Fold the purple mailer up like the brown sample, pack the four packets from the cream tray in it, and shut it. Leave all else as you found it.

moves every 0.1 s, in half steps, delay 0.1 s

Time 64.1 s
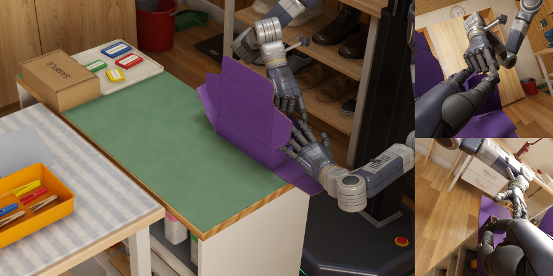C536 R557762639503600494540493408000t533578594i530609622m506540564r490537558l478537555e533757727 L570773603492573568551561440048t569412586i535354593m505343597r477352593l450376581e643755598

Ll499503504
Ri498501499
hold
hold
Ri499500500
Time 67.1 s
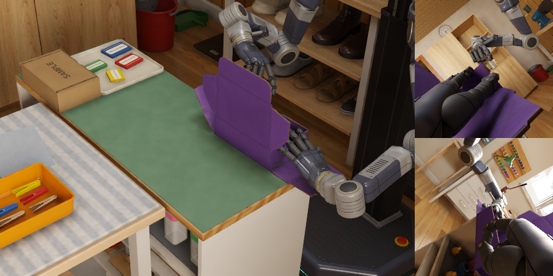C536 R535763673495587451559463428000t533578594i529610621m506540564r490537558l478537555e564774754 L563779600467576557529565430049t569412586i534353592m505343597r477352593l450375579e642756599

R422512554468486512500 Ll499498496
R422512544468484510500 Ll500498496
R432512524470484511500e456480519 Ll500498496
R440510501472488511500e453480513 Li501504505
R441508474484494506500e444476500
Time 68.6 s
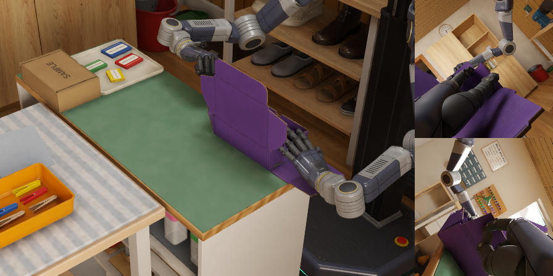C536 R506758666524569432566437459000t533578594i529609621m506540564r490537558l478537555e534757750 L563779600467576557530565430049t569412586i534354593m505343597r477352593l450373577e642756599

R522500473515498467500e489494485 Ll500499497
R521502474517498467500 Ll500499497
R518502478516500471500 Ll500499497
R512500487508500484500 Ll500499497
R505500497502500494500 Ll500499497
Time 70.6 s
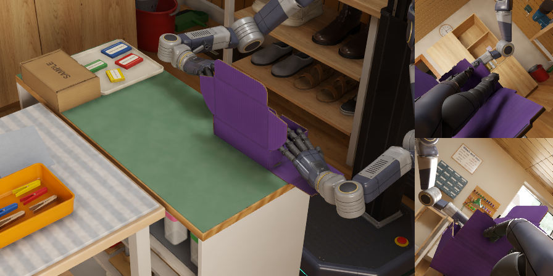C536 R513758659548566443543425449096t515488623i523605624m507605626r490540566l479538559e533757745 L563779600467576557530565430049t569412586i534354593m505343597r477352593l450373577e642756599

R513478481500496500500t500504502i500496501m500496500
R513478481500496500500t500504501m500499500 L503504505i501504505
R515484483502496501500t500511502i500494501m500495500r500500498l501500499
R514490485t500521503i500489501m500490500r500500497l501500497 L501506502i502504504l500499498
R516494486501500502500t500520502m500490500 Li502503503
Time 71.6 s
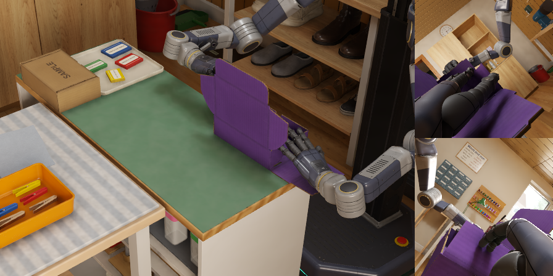C536 R519753650548570447547428448042t516525625i523582626m506583625r491540561l479539555e531756741 L563779600467575557530566431049t569412586i534354593m505343597r477352593l450373577e642757600

R513502489507500506500t499484500i501504499m500503500l500500503 Li503500498
R513502489507500506500t500492499i500505499m500505500l500500501 Li503500498l500500498
R513502489506500508500t500501499i500499499m500499500l500500501 Li503499497
R513502489508500508500t500502500i500498500
R513502489510500509500t500502500 Li502499497
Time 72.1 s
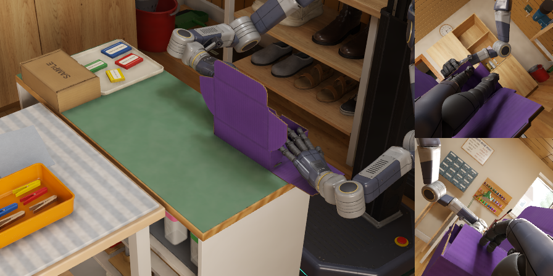C536 R522754647544576451551435444060t515509624i524585625m506583625r491540566l479539559e530754741 L563780600467575557530565431049t569412586i535352591m505343597r477352593l450373577e642757600

R513502489508500508500t500509500i499495501m500497500r500500499l500500499 Li502499497
R511508490510500509500t501516498i499492500m500494499r500500497l500500497 Li502499496
R511516490517500515500t501525496i499487499m500490498 Li502499496
R511522490522500520500t501520496i499488498m500489498r500500497l501500497 Li501499496
R509520490523500523500t500507499i500495499m500497500r499500497l501501497 L501502502
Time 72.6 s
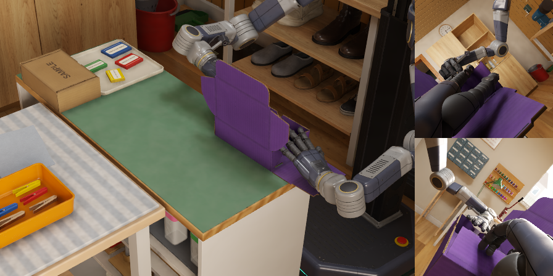C536 R524757644535586462557448436035t516525623i523576625m506574623r491540563l479539557e527752740 L563780600467576557530565430050t569412586i537351589m505343597r477352593l450373577e642757600

R509518490527500524500t500499500i500500501m500501501l501500498e474464489 Li499499497
R508518492529500524500t499493502i501503501m500503502r500500501l500500501 Li499499497
R508516494525500523500t499492502i501502501m500502502r500501503l500499503 Li499499497
R503512497522500520500t500493502r500500504l500499503 Li499499496
R499512502520500520500t500501500i500499500r500500503l500500503
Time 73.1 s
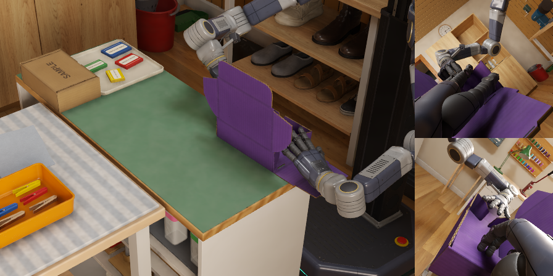C536 R525761643515598484565478428038t515522624i524575625m506575625r490541563l479539557e521743737 L563780600467576556530565430050t569412586i536351588m505343597r477352593l450373577e642757600

R499512504520500518500t501508499i499497500m500497500r500500501l500501501 Li499499496
R499514504522500518500r500500499l500501499
R499518504524500521500i500497500r500500498 Li499499497
R499516504520500518500t500503500i500497500m500497500r500500498 Li499499497
R499508504510500511500t500502500l500500499 Li499499497
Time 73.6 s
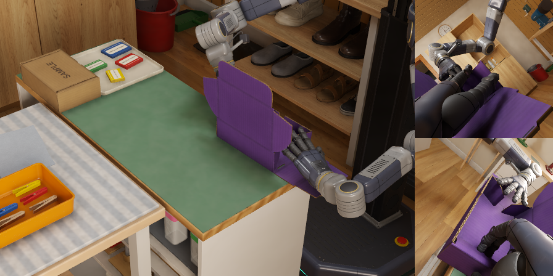C536 R525765644497600504567505426029t516529623i523573625m506573625r490540564l478540557e518736732 L563780600467576556530565430050t569412586i535351588m505343597r477352593l450373577e642757600

Rt500502500i500497500m500498500 Li499499497
R499500504500500500500t500503500i500497500m500498500
R499500504m500497500 Li500499497l499500498
Ri500496500r500501499 Li500499497l499500498
Rt500503499i500496499m500497499l501500499 Ll499500498
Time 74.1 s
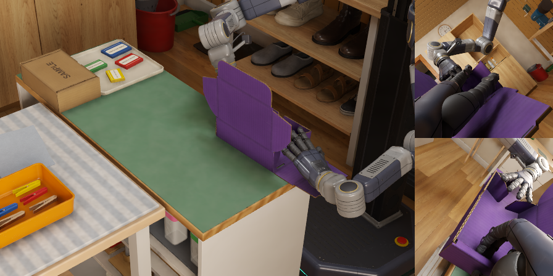C536 R524766644495600506567508426024t516531623i523570625m506571625r490540563l478540557e517734731 L563780600467576556529565430050t569412586i534351588m505343597r477352593l450373577e642757600

R502506501503500503500t500501500i500498500m500499500e495490495 Ll499500498
R505512497510498509500i500501500m500501500r500499501l500500501 L501502502i501499497l499499497
R507518496513498512500i500501500m500501500r500499501l499500501 Li501499497l499499497
R508520494513500512500t500501500 L501502502i501499497
R507516498510500509500 Li501499497l500499498
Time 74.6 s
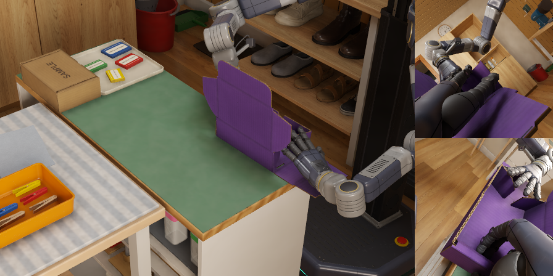C536 R525768643488598514567518428027t516528624i524571625m506571625r490540562l478539557e516732728 L564780600467576556529565430050t569412586i534351588m505343597r477352593l450373577e642757600

Li501499497
R502504501t501505498 Li501499497
Rt500502499i500501500m500502501r500500503l501500502 Li501499497
Rt501516496i499493499m500495499r500500502l501500501 Li501499497
Rt502529490i498486496m499487496r500501499l501500499 Li501499497
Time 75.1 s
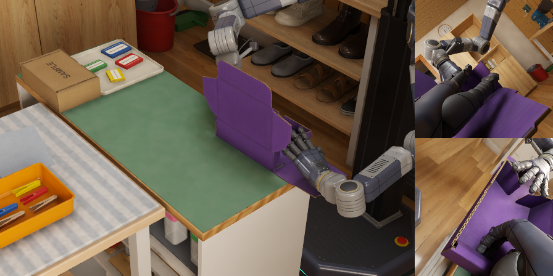C536 R525770643485597517566522428029t516527624i524571625m506571625r490540564l478539558e516731726 L564780601467576556530565430050t569412586i535350588m505343597r477352593l450373577e642757600

Rt504538483i498481494m499482493r500500497
Rl501501498
Rt504536483r500500497l501501498 Li500499498
R502498499498500499500i499487496r500501498l501501498
Ri499491497m500493496l500500498
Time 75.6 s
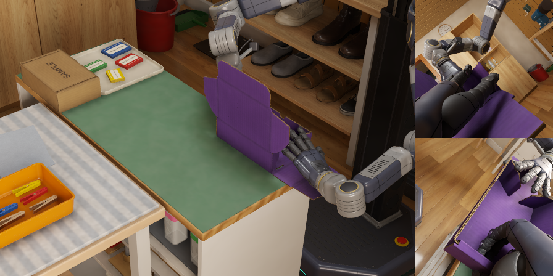C536 R525770643484597518566524429012t516533623i523560623m506560621r490543561l479540556e516731725 L563780601467576556530565430050t569412586i534350588m505343597r477352593l450373577e642757600

Rt503533484m500496499r499501498l500500498 Li501500498
Rt503531485i499494498m500498500l500500498 Ll500499497
Rl500500498 Li502500498l500501501
Rt503529486i499493498r500499499l500501498 Ll501502503
Rt502523490i499492498m500495498r500499499 Li503500498l500500501
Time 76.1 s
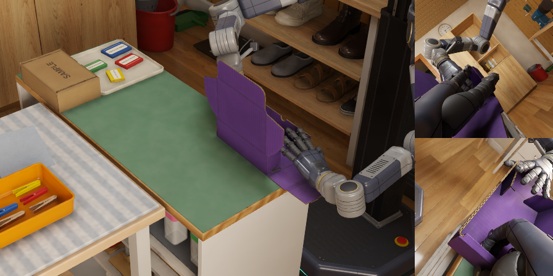C536 R525770643484597518567524429005t516538622i522558623m506557621r489546561l479540553e516730725 L563780601468576556530565430050t569412586i534350588m505343597r477352593l450375580e642757600

Rt500507498i500498500m500498500r500499500l500500501
Rt500499500i500501500m500501500r500499500 L501500502498500499500l500499499
Rt500499500i500502500m500502500r500499500 Ll500501501
Rr500500499
Rt500501499
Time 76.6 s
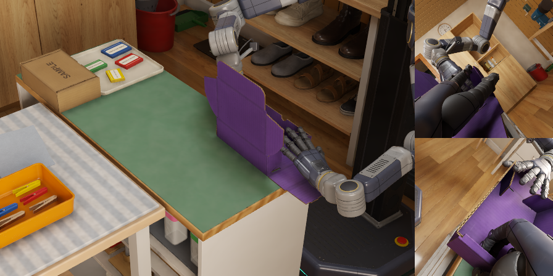C536 R525770643485597517566523429009t516535623i522560623m506558621r489546561l478541553e516731725 L564780601468576556530564430050t569412586i535351588m505343597r477352593l451376581e642757600

R501498504498500499500m500499500
R498492506491500494500i500498499 Ll500500501
R497486505487500488500t500502499i500497499
R497482505485500486500
R496482507483502485500t500505499r500499500
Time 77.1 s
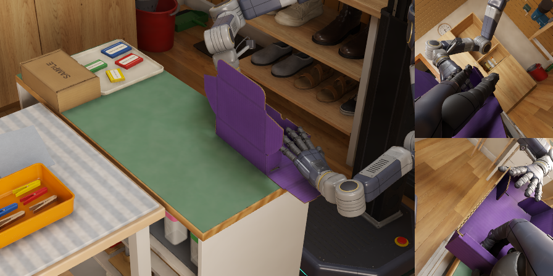C536 R525768643491599510568514428011t516532623i522558622m506558621r489547561l478541553e516733728 L564780601468576556530564430050t569412586i535351588m505343597r477352593l451375581e642757600

R494488509480502482500t500507498
R493492511476500479500r500499499 Ll500501502
R493492511475502477500t500511497 Li502500498
R494492509477502477500t500515496e516528525 Li502500498
R495494505485502486500t500518495r500498497 Ll499501500
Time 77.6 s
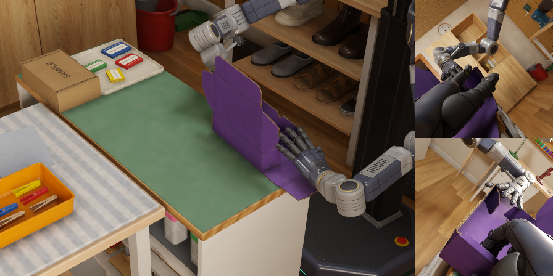C536 R524766645508599492568488427018t517524624i522557622m506558621r489547563l479541553e519740735 L563780601468576556530565430050t569412586i534351588m505343597r477352593l451376582e642757600

Rt499522493
Rt500519493 Li502500498l499499498
Rt499501500i501504503m501503504r501494505l500498506
Rt499495502i501508503r501494506 Ll498498497
R506500500t500494502m500501503r501496505 Li500500498l498498497
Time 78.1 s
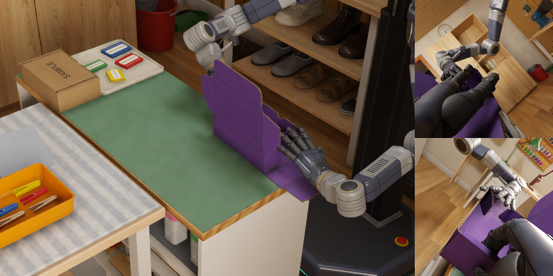C536 R523765645512598487566482427011t515534622i523560624m506559623r490542563l478539556e521742737 L564780601467576556530565430050t569412586i536351588m505343597r477352593l451377583e642757600

Rt500496502m500497501
Rm500496500 Li500500498l500500499
Rm500495500 L499502502i500500498l501501501
Rm500495500 Li500500498
Rm500495500 Li499500498
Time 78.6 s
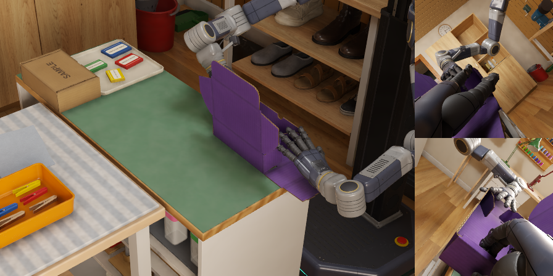C536 R524765645512598487566482427017t515528625i523566625m506556625r490540566l478539559e521742737 L564780600467576556530565430050t569412586i536351588m505343597r477352593l451376582e642757600

Rt500503500m500499500
Rt502518495i499492498m499494497r500500499l501501499
Rt503531487i498485495m499488492r500500497l501501498 Li500500499l499499498
Rt505538481i498481493m499483489l501501497 Li500500499
Rt504535482i499488495r500500497 Ll499499497
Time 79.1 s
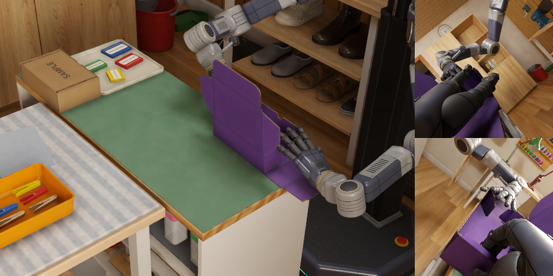C536 R524765645512598487567482427005t516534623i522556622m508553625r490540564l479539558e521742737 L564780601467576556529565430050t569412586i535351588m505343597r477352593l451377583e642757600

Rt504534483m497482489r500500497l501500498 Ll499499497
Rl500500498 Ll499499497
Rr500500497l500500498 Ll499499496
Rl500500498 Ll499499495
Rt503530486i498493497m498485491r500501497l500501498 Ll498498495
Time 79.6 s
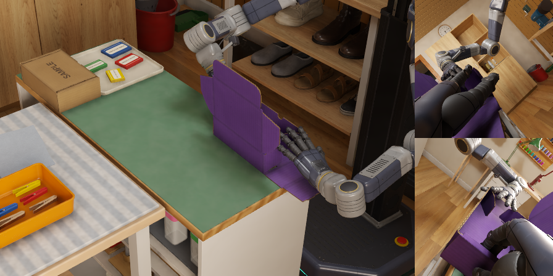C536 R523766645512598487567483427004t516535623i523555622m506553625r490540559l479540554e521742737 L564780600467576556530565430050t569412586i535351588m505343597r477352593l451375581e642757600

R504504499t502524491i499496499m499488494l500501498
R504508501t501519493i500498500m498490495r500501498l500501498 Ll500500501
R504512501t500516495i500499500m497492496 Ll501501503
R504518501t500513496i500501500m498492496r499501499l500501499 Li501500499l501502504
R502522501t501511497m500493497
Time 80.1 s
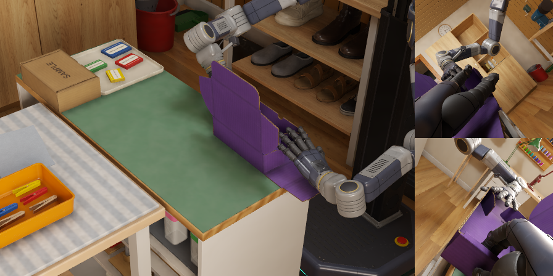C536 R524766645512598487567482428005t515535623i523556623m505553625r490541557l478541551e521743737 L564780601468576557530565430050t569412586i534350588m505343597r477352593l450375580e642757600

R502522499t501509497m500493497r499501499 Li501500499
R502522501t501510497i500501501m500494498r500501499 Li501500499
R502522501t501510497 Li501500499
Rt501509498i500501501 Li501501499
Ri500501500m499495498
